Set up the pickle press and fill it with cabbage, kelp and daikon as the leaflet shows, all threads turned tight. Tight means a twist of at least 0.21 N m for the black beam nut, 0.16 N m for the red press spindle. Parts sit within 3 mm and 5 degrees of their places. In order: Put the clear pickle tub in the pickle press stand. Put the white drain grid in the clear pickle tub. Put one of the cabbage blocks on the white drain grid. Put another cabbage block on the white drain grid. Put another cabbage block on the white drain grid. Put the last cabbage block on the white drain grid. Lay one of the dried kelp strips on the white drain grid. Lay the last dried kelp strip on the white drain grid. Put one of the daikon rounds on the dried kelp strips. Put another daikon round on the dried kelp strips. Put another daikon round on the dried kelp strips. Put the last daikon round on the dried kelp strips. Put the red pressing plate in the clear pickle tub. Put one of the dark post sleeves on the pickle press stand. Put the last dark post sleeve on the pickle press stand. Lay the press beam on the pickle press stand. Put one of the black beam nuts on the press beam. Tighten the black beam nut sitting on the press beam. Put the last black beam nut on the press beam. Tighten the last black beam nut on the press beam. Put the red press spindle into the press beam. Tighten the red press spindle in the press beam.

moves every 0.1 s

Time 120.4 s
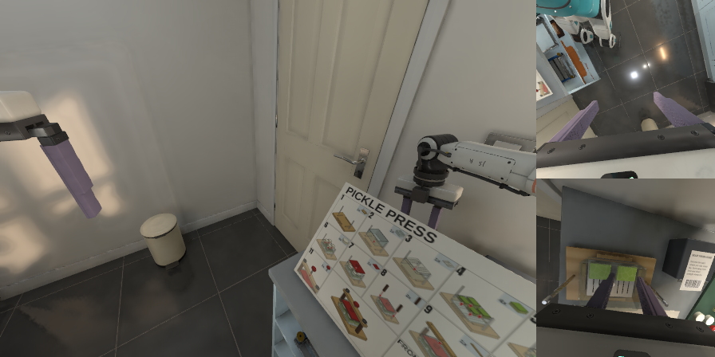C531 R609604346509599486554484417051e603531280 L413548302500600500403500475128e371509246

R497469495501493502515
R496474488502492503500
R495479483502492503500
R492484478501492503500e521487477
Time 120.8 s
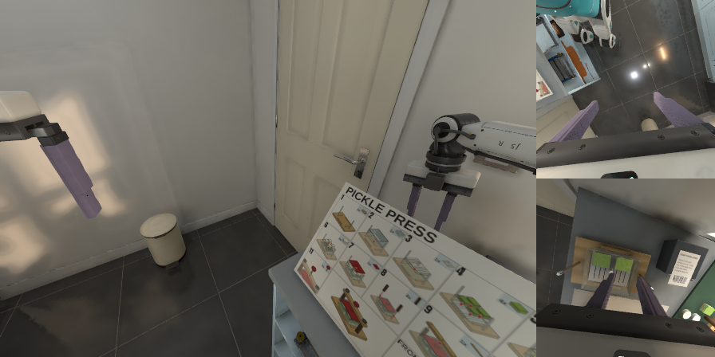C531 R607593341507599490564488424051e610525274 L413548302500600500403500475128e371509246

R491489474501492503500
R492493477501493502500
R495496484501495502500
R497498492
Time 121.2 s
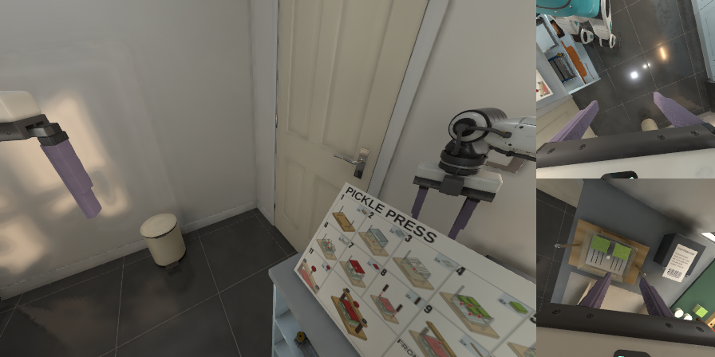C531 R604589332505600493572492431066e618522264 L413548302500600500403500475128e371509247

hold
hold
hold
B500500497
